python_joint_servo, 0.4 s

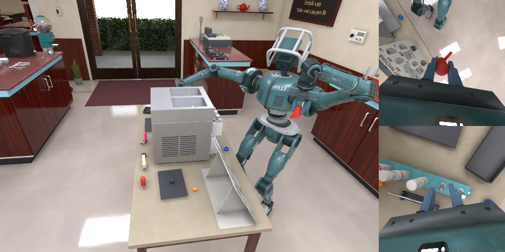R joints 103 86 -138 55 123 -51 -43, 348 -713 98, 25 0 -97, 1 -100 1, 34. L joints 145 48 -118 86 135 -115 -124, 384 292 511, -20 -7 -98, -31 95 0, 27. Torso joints 360. Base. Camera 1332 665 944, -55 -66 -52, -78 62 3
right.servo_j([1.802, 1.499, -2.403, 0.966, 2.147, -0.894, -0.744])
right.gripper.move(0.034)
left.servo_j([2.538, 0.842, -2.067, 1.495, 2.349, -2.013, -2.168])
left.gripper.move(0.027)
torso.move(0.360)
base.move(0.000, 0.000, 0.000)

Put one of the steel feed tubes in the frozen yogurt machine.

right.servo_j([1.449, 1.434, -2.180, 0.890, 2.279, -0.818, -0.818])
left.servo_j([2.536, 0.845, -2.065, 1.500, 2.347, -2.010, -2.166])
left.gripper.move(0.000)
torso.move(0.362)
